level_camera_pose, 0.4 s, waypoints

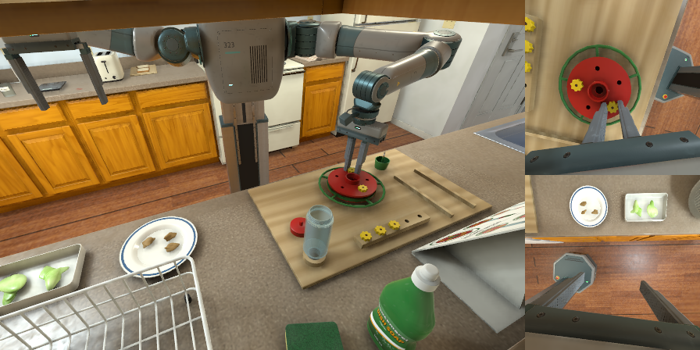R -488 203 614, 0 100 0, -98 0 -22, 128. L 274 459 647, 0 100 0, -70 0 71, 24. Base. Camera 519, -2 59 81, 100 3 0
R378551403500600500402500478128 L569615412500600500430500571024 B500500500

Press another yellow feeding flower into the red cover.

R378551404500600500402500478128 L569613412500600501429500570039
